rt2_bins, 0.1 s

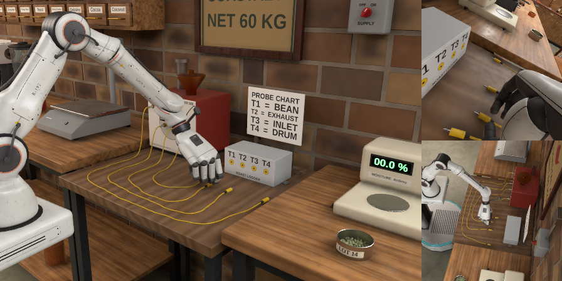R 631 -233 20, 17 7 -98, -15 -98 -9, 7, tips 25 46 154, 25 87 157, 9 61 105, -14 57 94, -31 55 85. Camera -430 -994 580, 78 55 -30, 57 -82 0

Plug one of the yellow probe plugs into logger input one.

0 128 127 127 128 128 128 241 128 128 128 128 128 128 128 128 128 128 128 128 128 128 128
